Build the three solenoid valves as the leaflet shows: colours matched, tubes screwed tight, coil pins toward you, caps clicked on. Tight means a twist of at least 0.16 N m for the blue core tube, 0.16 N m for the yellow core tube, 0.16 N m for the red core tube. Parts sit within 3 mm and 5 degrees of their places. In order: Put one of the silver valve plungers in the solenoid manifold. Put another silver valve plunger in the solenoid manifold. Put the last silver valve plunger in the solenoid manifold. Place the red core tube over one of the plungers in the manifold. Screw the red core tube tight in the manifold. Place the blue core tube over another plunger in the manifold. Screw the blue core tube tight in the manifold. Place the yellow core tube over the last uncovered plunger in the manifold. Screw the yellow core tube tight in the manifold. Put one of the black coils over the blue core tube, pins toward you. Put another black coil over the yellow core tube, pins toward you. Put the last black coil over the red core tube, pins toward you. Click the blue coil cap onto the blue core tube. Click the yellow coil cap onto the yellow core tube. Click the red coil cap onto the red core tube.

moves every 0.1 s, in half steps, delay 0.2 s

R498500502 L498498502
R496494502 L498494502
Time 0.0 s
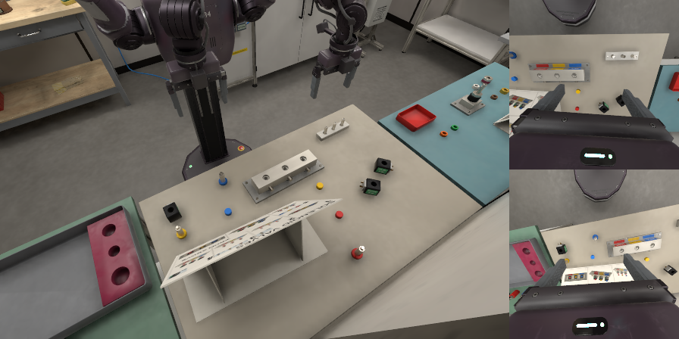C554 R467609378500600500591500541110e400541414 L558622409500600500591500541110e549550484

R496484502e506486499 L496482502e497486492
R498468502e504470496 L496468502e499468492
R498456504e506460499 L496454502e499458492
R496448504e510456503 L498446504e495456491
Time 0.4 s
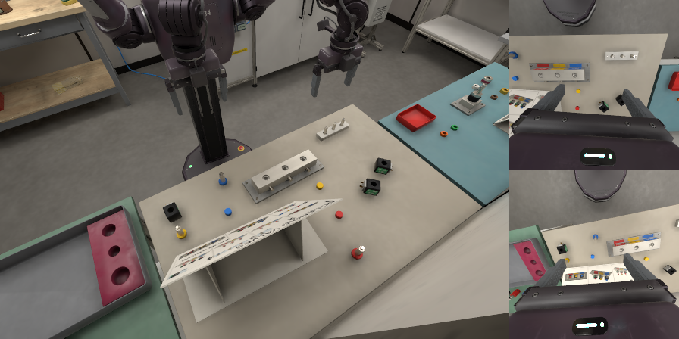C554 R467605378500600500591500541110e400537414 L558618409500600500591500541110e549546484

R496450502e510458503 L498448504e495458491
R498454502e508462499 L498454502e495460491
R498460502e506464497 L498460500e497462492
R498462502e506462497 L498462502e499462492
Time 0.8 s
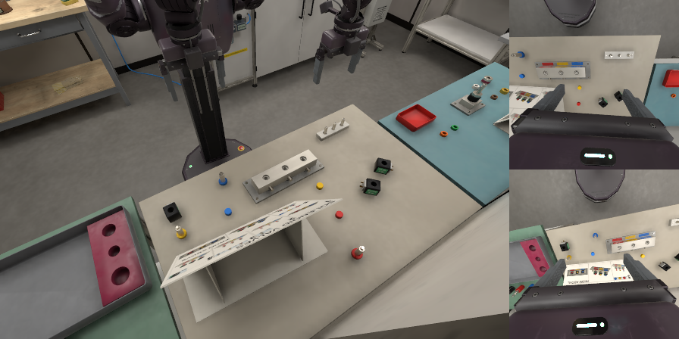C554 R466594378500600500591500541110e400527415 L558607409500600500591500541110e548536484

R496458502e506460499 L496458502e499460492
R496456502e506460499 L496456502e497460492
R498466502e505464494 L498464504e499464492
R498480502e503476492 L498480504e503474492
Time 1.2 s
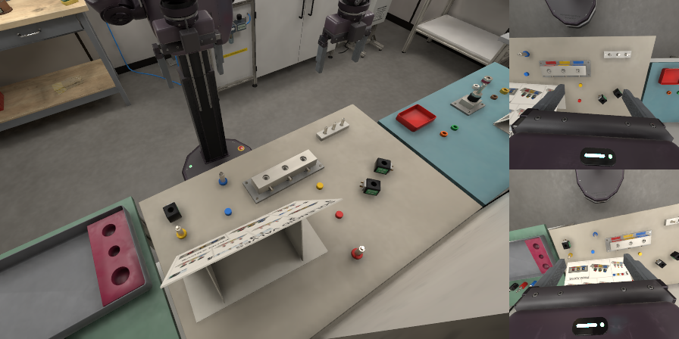C554 R466585378500600500591500541110e400518415 L558598409500600500591500541110e548527484

hold
hold
hold
L496496502
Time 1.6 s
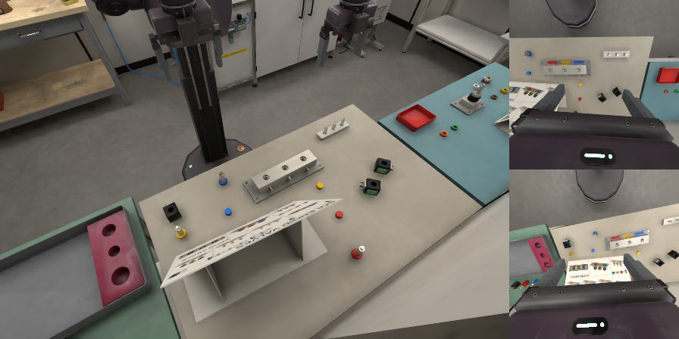C554 R467583378500600500591500541110e400514414 L558596409500600500591500541110e549524484

hold
R496498504 L499504506500502500460
L507518513500508500460e504504504
L520540524500514498460e515510513
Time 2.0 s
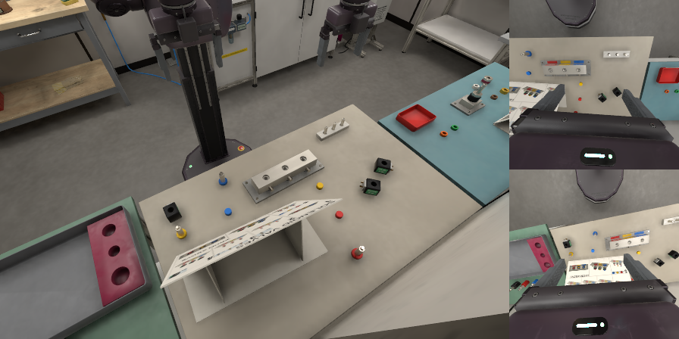C554 R466583378500600500591500541110e400514414 L559597409500600500592500540110e549524484

L533562535498522498500e530524523
L542582544498530500460e537534530
L548592549500534500460
L547596551500534500460e544556526
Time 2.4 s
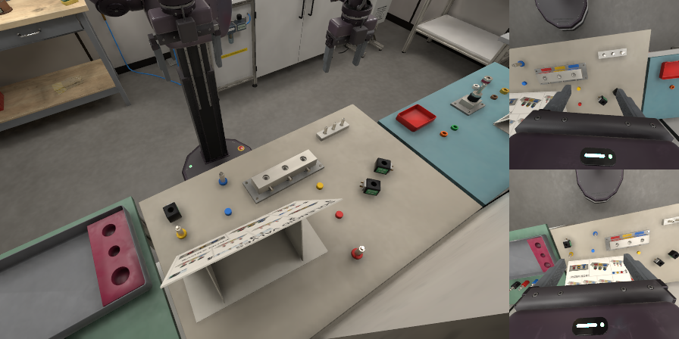C554 R466583378500600500591500541110e400514414 L565610416500600500597500525071e555528491

L547596551500534500462e547572529
L547596551500534500500e541574530
L545596551500534500500e535576530
L544594548500534498500e530578527
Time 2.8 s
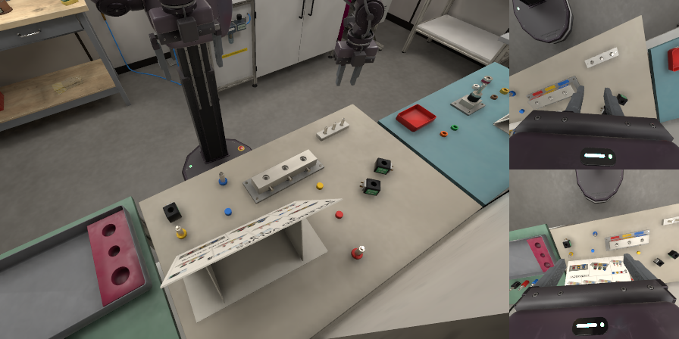C554 R467583378500600500591500541110e400514414 L577632427500600500600500498028e565542498

L540594544500530498500e520568518
L533592537498524500500e515562513
L525590529498518500500e510556503
L518584522500514498500e506548497
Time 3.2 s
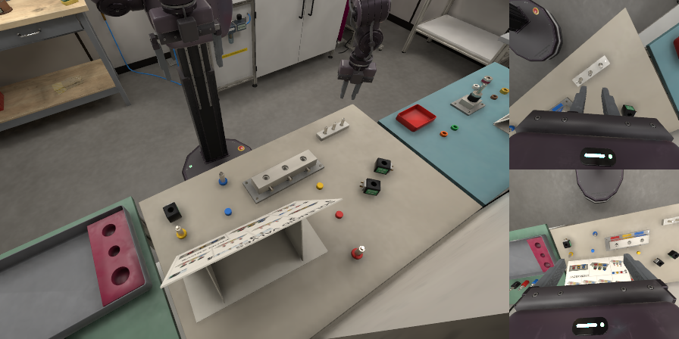C554 R467583378500600500591500541110e399514414 L586654436500600500597500475028e570558504

L509570513500510498500e503542488
L503554506
L500532504
L498512502
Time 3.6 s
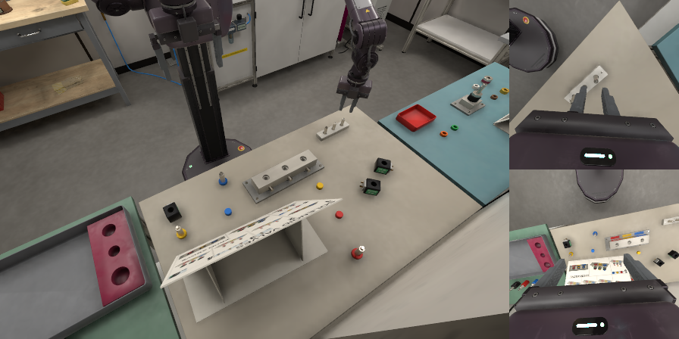C554 R467583378500600500591500541110e399514414 L590671439500600500595500468028e571567503

L496504502
hold
L498498502
hold
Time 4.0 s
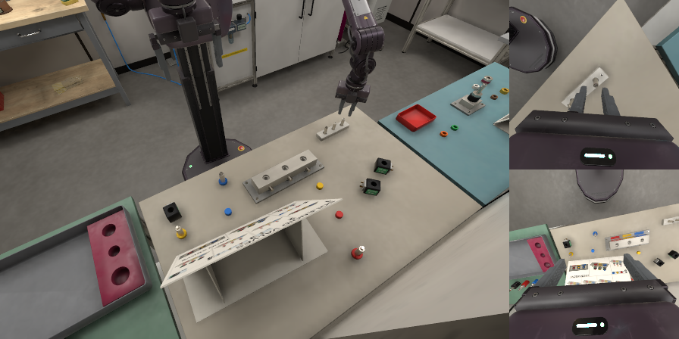C554 R467583378500600500591500541110e400514414 L590673440500600500595500468028e571568503

hold
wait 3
L494496501
hold
L496496502
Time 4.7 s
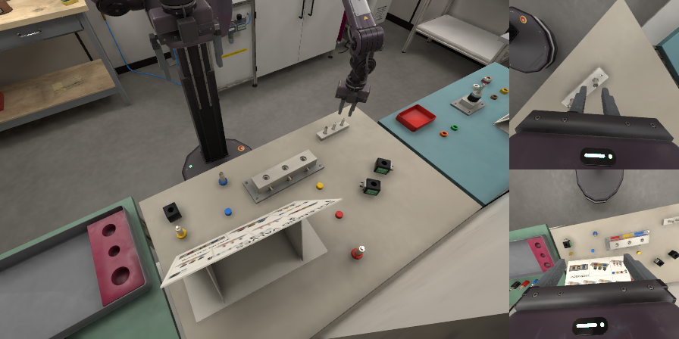C554 R467583378500600500591500541110e400514414 L590673440500600500595500468028e571568503

hold
hold
L502514502
L506530503
L504542500
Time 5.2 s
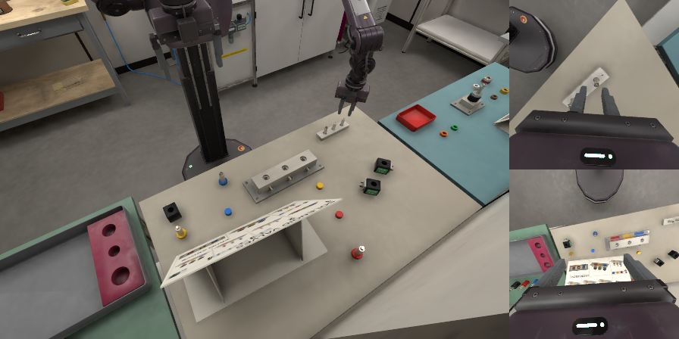C554 R466583378500600500591500541110e400514414 L590674440500600500595500468028e571568503

L500544500
L498532502
L498516502
L498506502
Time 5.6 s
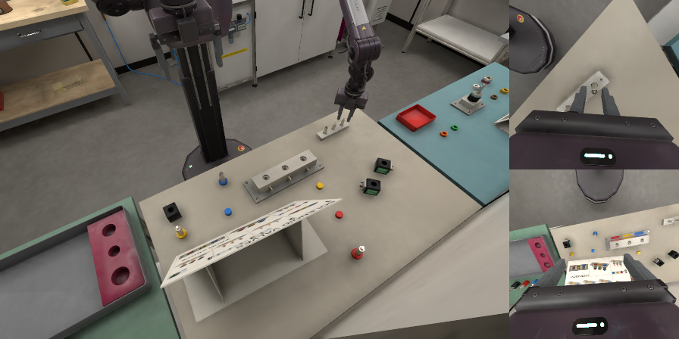C554 R467583378500600500591500541110e400514414 L591683440500600500595500468028e571572499

hold
hold
hold
L498498500500500500472
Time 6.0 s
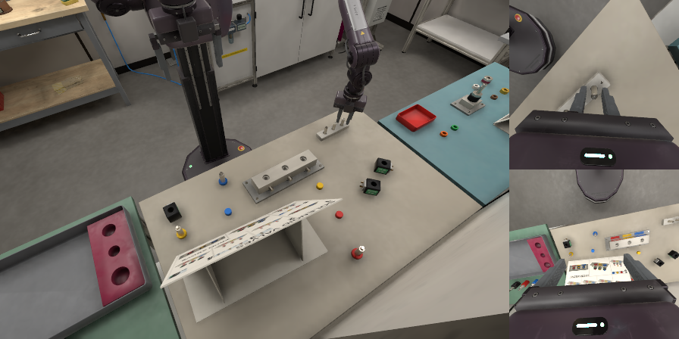C554 R466583378500600500591500541110e399514414 L591684440500600500595500468028e571572499

hold
L496498502
hold
hold
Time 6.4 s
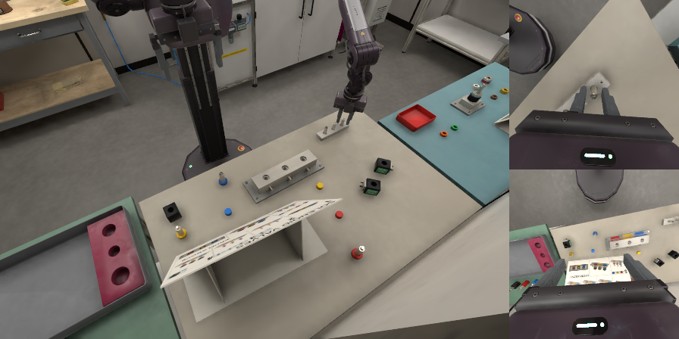C554 R467583378500600500591500541110e400514414 L591684439500600500595500468028e571572499

hold
hold
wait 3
L498480502
L498462502
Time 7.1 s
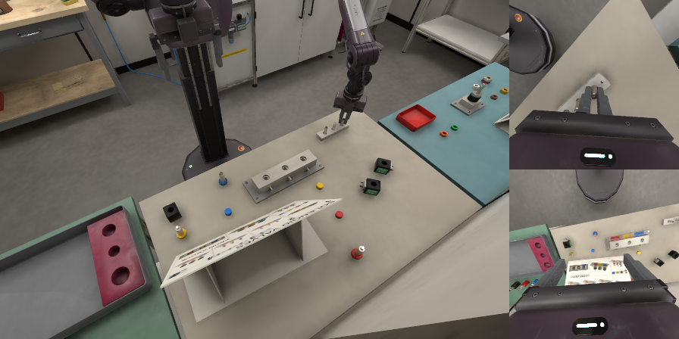C554 R467583378500600500591500541110e400514414 L591684440500600500595500468010e571572499

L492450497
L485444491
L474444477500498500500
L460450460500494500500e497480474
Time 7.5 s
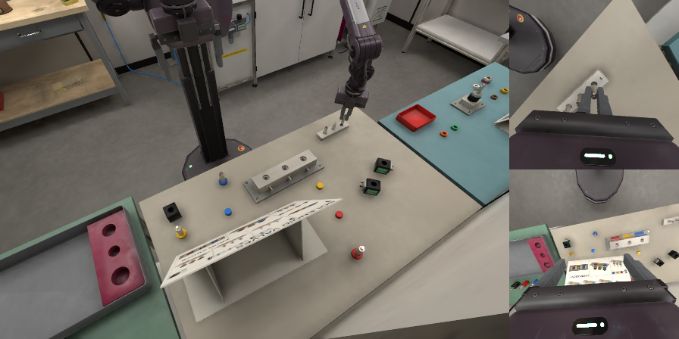C554 R467583378500600500591500541110e400514414 L590676439500600500595500468010e571569502

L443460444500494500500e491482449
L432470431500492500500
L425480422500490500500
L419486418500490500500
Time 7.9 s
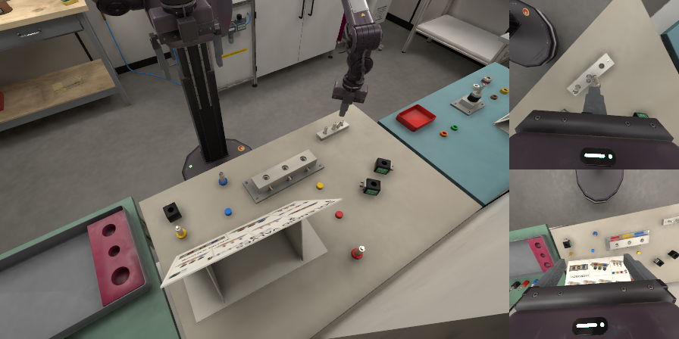C554 R467583378500600500591500541110e400514414 L580666429500600500596500472000e570565494

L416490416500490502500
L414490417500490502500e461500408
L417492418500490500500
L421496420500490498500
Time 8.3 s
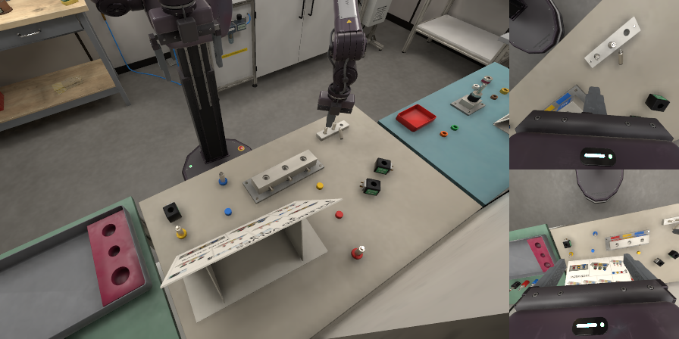C554 R467583378500600500591500541110e400514414 L563664410499600500598501480000e564566477

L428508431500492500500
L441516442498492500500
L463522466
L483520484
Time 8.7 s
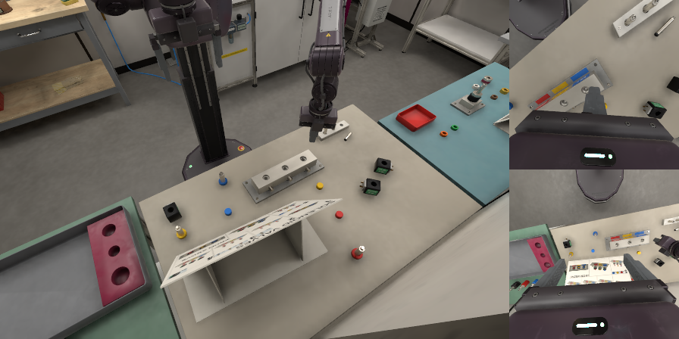C554 R466583377500600500591500541110e399514413 L545665391500600500599500488000e553569461

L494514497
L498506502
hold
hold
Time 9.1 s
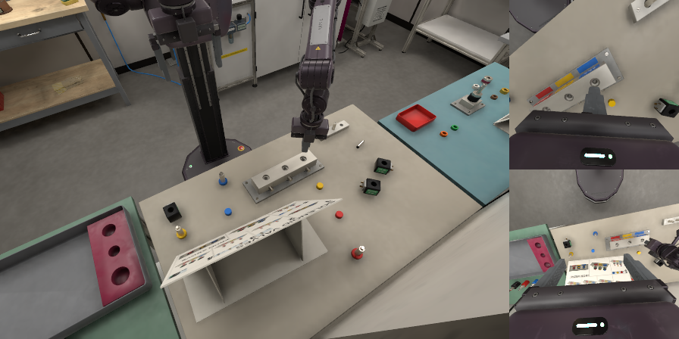C554 R466583378500600500591500541110e399514414 L543669389500600500599500488000e551571458

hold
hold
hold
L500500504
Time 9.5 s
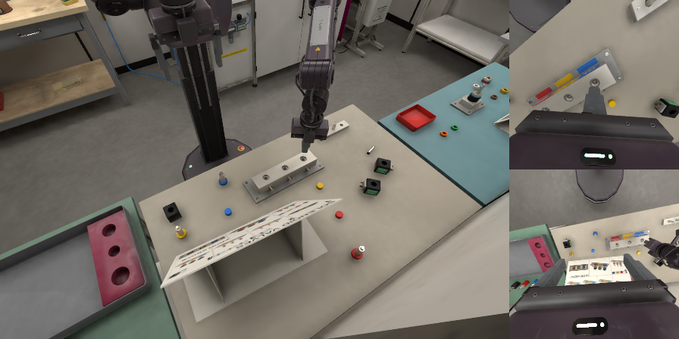C554 R466583378500600500591500541110e399514414 L543669389500600500599500488000e551571458

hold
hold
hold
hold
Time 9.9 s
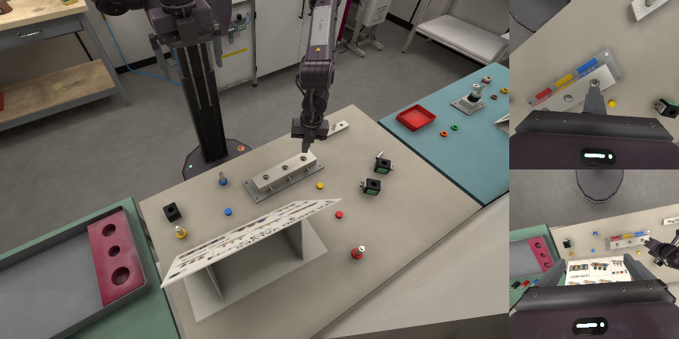C554 R466583378500600500591500541110e399514414 L543669389500600500599500488000e551571458

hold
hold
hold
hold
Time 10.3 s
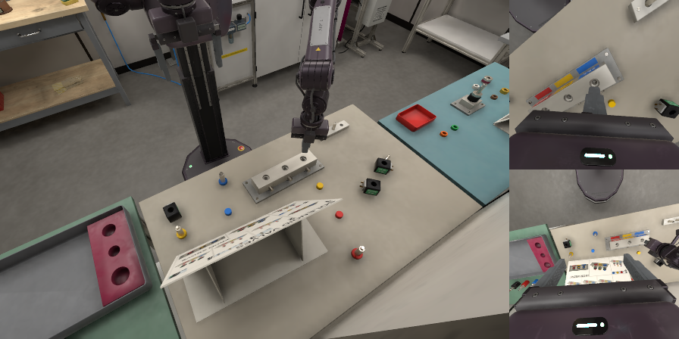C554 R466583378500600500591500541110e399514414 L543669389500600500599500488000e551571458

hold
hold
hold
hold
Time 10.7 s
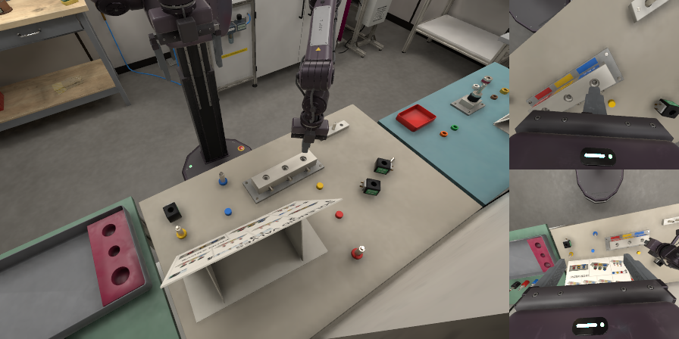C554 R466583378500600500591500541110e399514414 L543669389500600500599500488000e551571458

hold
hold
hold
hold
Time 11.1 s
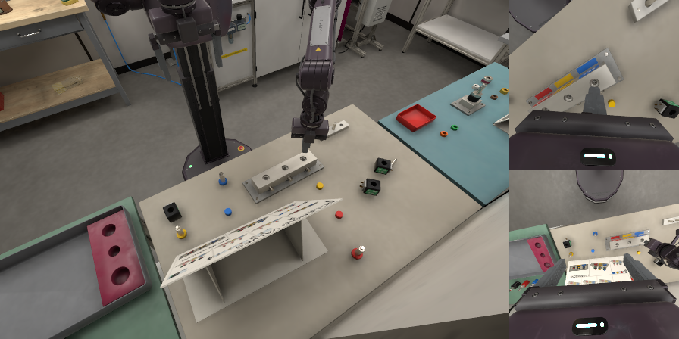C554 R466583378500600500591500541110e399514414 L543669389500600500599500488000e551571458

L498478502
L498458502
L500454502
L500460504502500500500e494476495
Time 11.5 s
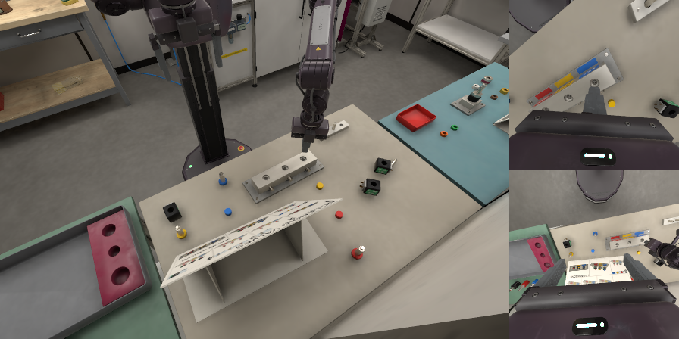C554 R466583377500600500591500541110e399514414 L543665389500600499599500488000e552569459

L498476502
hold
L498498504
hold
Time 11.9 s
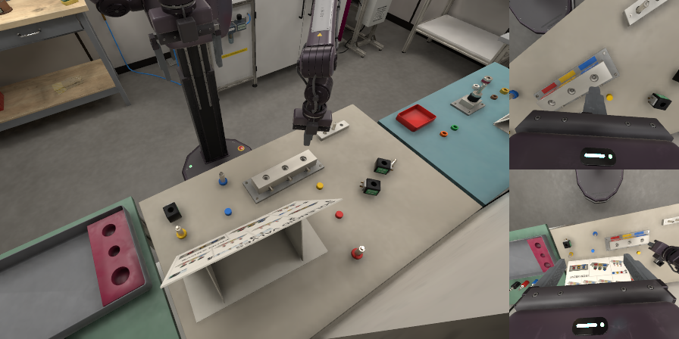C554 R466582378500600500591500541110e400515414 L543659389500600500599500488000e552566459

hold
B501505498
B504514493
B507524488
